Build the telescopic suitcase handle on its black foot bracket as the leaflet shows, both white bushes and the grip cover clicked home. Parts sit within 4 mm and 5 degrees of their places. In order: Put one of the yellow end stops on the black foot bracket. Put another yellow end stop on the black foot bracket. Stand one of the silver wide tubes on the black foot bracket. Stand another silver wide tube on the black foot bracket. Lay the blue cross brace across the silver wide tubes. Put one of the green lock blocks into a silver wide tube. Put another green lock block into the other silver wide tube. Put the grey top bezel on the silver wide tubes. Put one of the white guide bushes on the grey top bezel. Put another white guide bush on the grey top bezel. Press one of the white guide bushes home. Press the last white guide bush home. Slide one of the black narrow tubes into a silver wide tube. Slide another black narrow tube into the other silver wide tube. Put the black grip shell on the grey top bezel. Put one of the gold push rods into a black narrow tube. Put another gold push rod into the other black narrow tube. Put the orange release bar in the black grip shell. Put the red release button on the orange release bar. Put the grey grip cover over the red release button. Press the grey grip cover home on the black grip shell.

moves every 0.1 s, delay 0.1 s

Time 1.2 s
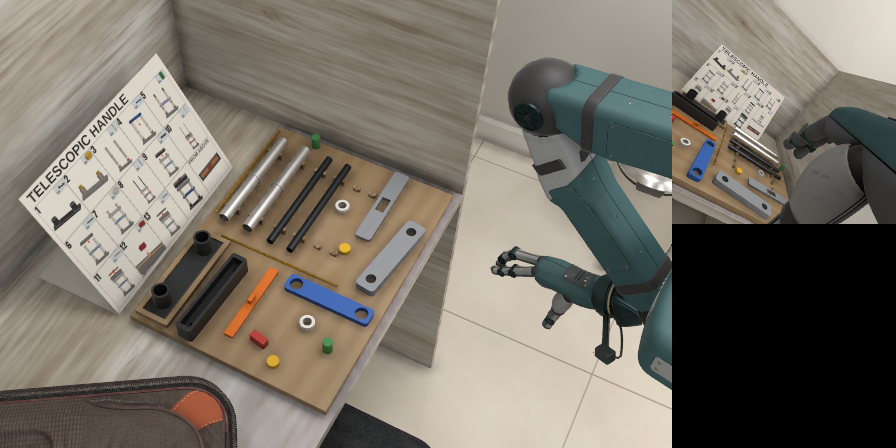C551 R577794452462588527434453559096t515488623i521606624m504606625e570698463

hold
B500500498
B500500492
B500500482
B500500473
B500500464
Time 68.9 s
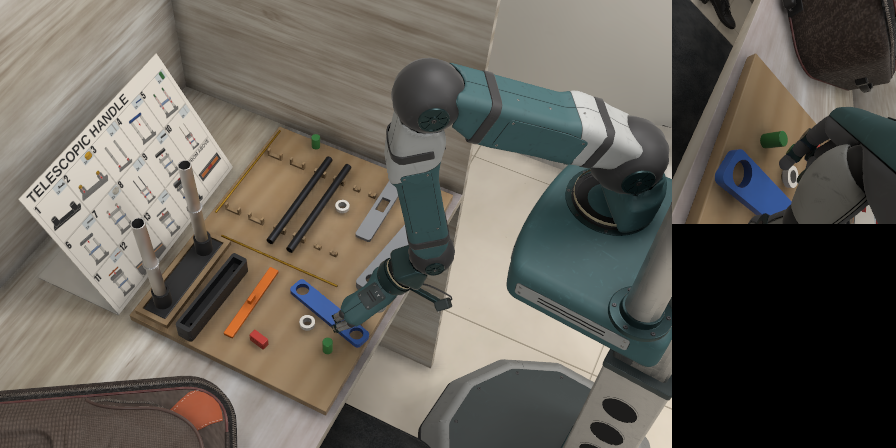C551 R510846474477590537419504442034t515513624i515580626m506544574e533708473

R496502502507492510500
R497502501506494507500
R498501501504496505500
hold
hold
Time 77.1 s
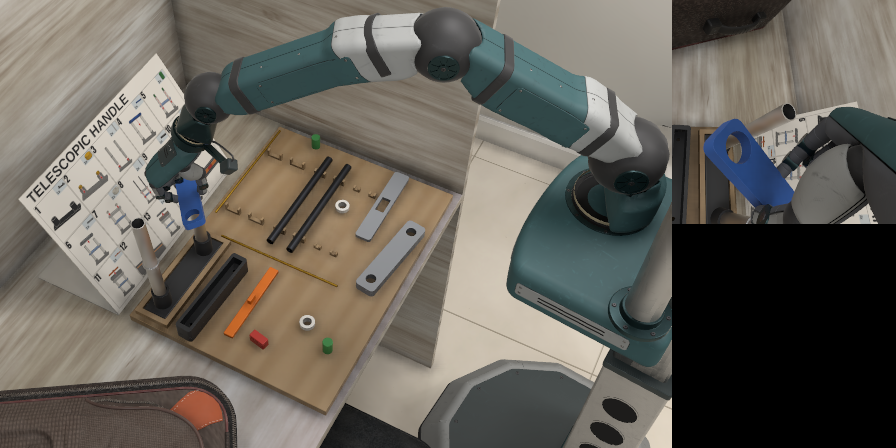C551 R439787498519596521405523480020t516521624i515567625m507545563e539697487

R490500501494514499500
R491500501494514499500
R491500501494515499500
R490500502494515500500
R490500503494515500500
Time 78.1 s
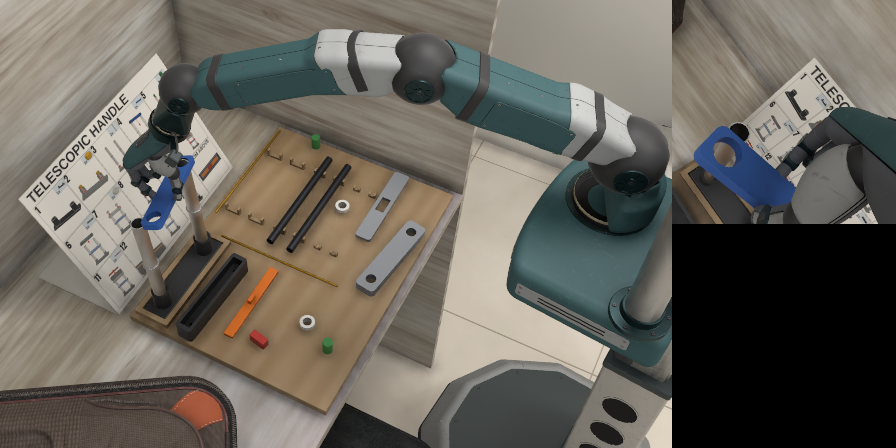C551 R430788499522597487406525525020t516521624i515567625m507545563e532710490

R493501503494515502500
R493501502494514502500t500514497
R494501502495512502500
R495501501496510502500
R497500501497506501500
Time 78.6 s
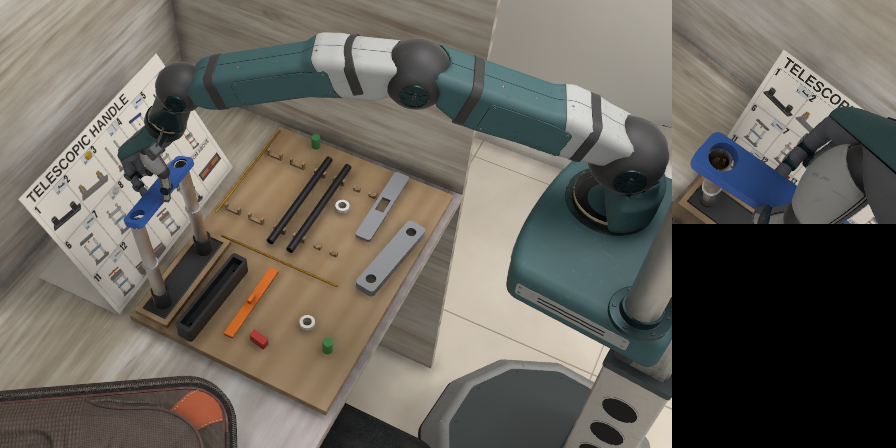C551 R426788500514595474414525545020t515521624i515567625m507545563e531714491

hold
hold
hold
R501501499500500502500
R501502499500501505500
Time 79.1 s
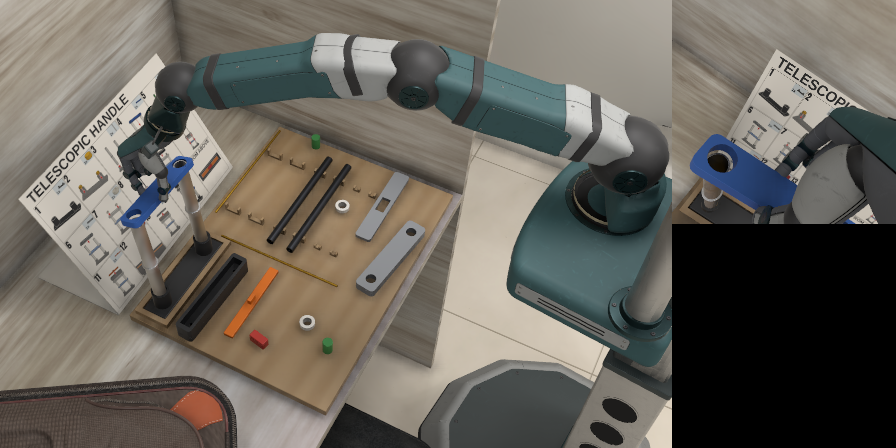C551 R425788500512595472416525547020t515521624i515567625m507545563e531714491

R502503499500501508500
R502503500501501509500
R502503500501500507500
R501503499501500504500
R501504499501499502500
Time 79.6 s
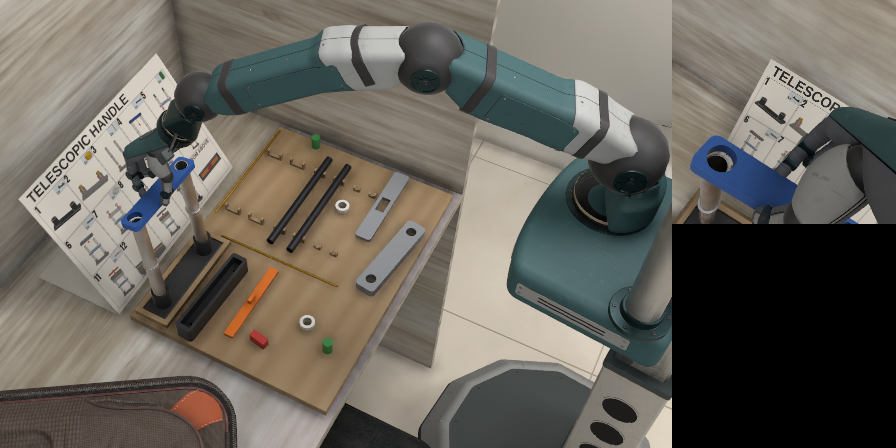C551 R425790500500596473414514549020t515521624i515566625m507545563e534706491

R501504499
R501506499500500502500
R501508500500501504500
R501509500500501505500
R502510500500501504500
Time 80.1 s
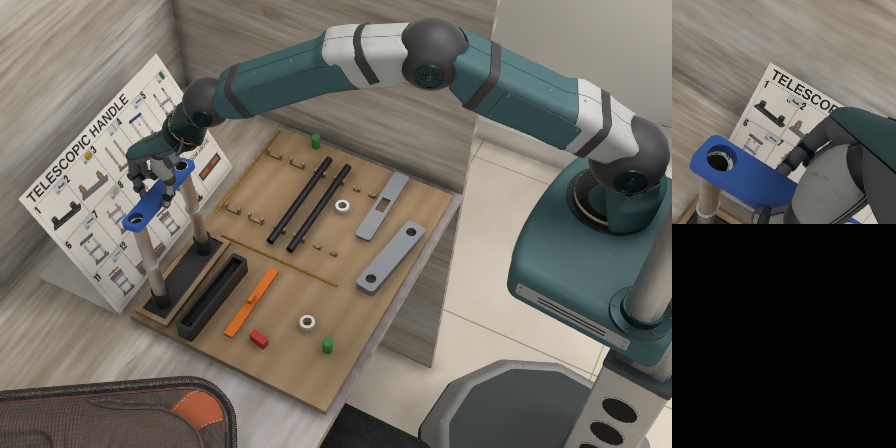C551 R426791500495596474413509549020t515520624i516566625m507545563e535704490

hold
R501506500500500501500
Rt502515497i501488497
Rt501510498i501491497
hold
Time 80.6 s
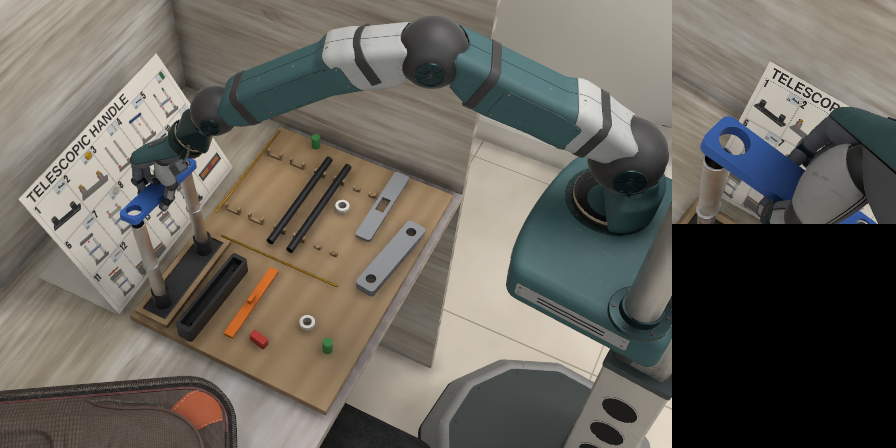C551 R426793499492596474413506549009t515528623i516559623m507545563e536703490

Ri501493498
hold
R500500499t501508499
R500501497
R501502496500499499500
R501502497t500509498i501492498
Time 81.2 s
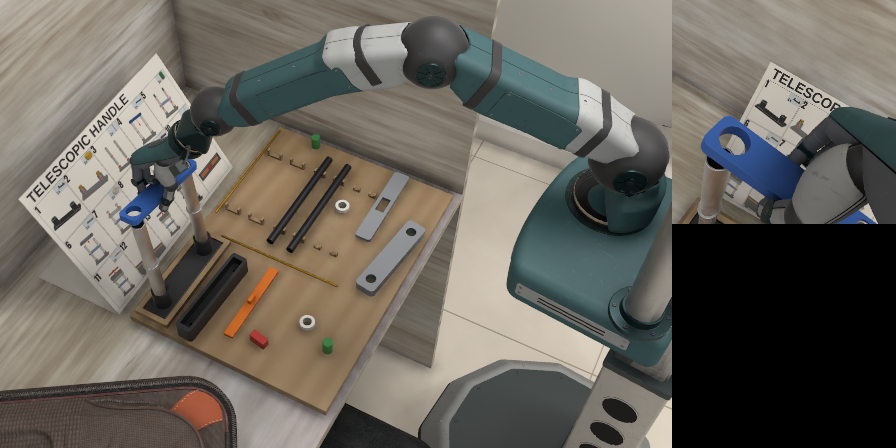C551 R426793499492596474413506549009t515528623i516559623m507545563e536703490

R501502497
hold
hold
hold
hold
hold
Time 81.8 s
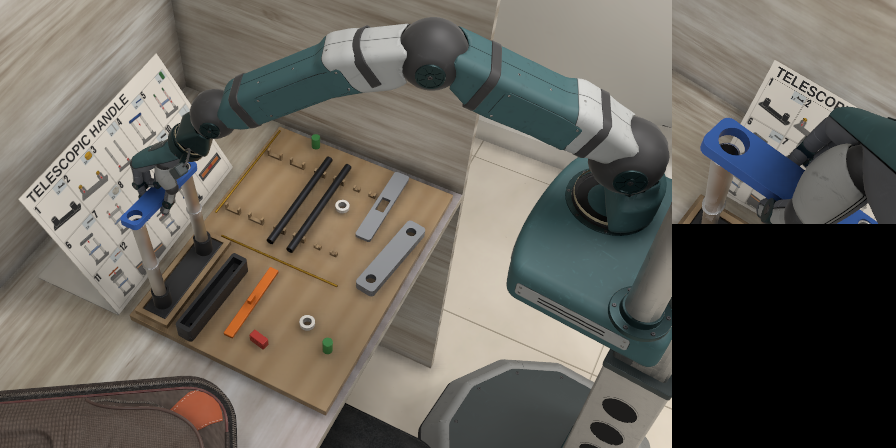C551 R426794498493596474413507548009t515528624i516559624m507545563e536704490

R501501499
R502501499500499500500
R502501498
R501501498
hold
hold
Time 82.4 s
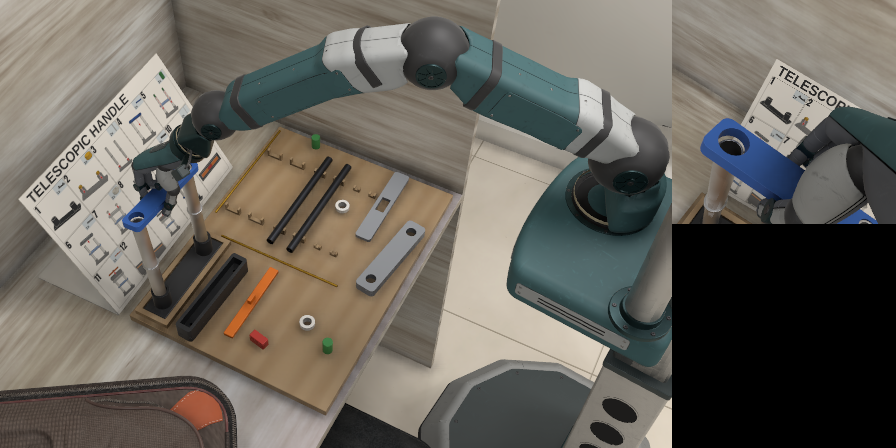C551 R427795498493596474412507548009t515528624i516559624m507545563e536703490

hold
R500501500
R500502500
R500503500
R500503499
R500503499
R500503499
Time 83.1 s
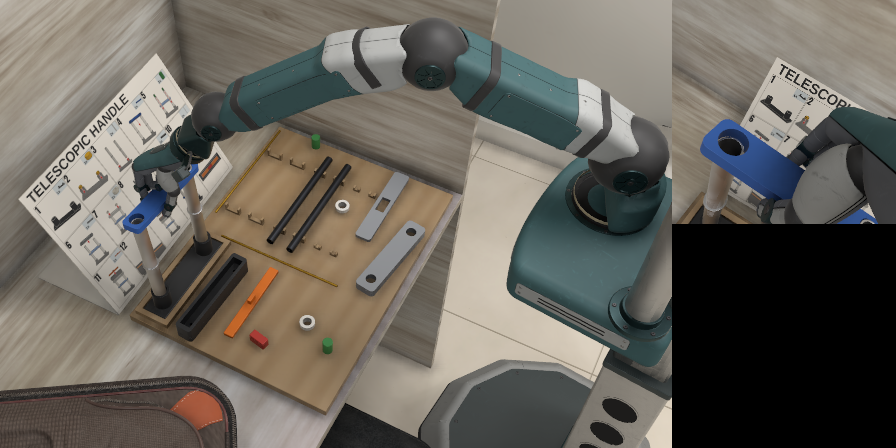C551 R427795498494596474412507548009t515528624i516559624m507545563e535704490

R500503499
R500503499
hold
hold
hold
